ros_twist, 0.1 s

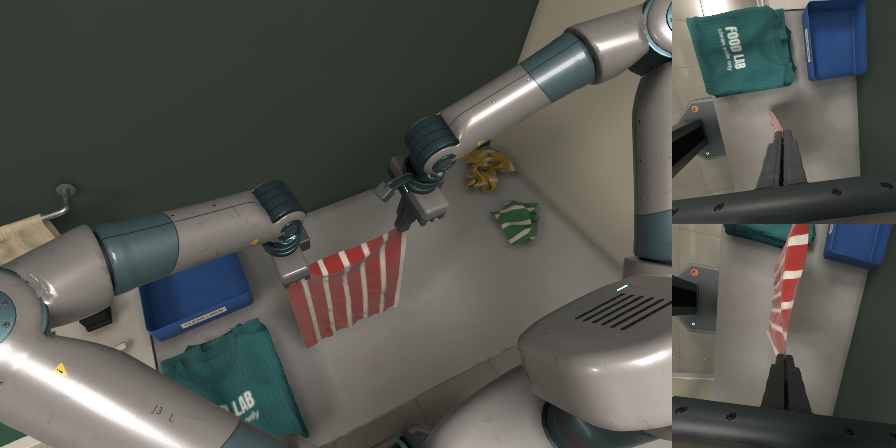R 492 -71 442, 18 0 -98, 98 0 18, 2. L 493 188 421, 17 0 -98, 98 0 17, 2. Base. Camera 73 249 1119, 56 -23 -79, -42 -91 -4

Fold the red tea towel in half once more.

right_twist: {linear: {x: -0.003, y: -0.011, z: -0.083}, angular: {x: 0.00, y: 0.00, z: 0.00}}
right_gripper: {position: 0.000}
left_twist: {linear: {x: -0.003, y: 0.006, z: -0.107}, angular: {x: 0.01, y: -0.08, z: 0.00}}
left_gripper: {position: 0.000}
cmd_vel: {linear: {x: 0.000, y: 0.000}, angular: {z: 0.00}}
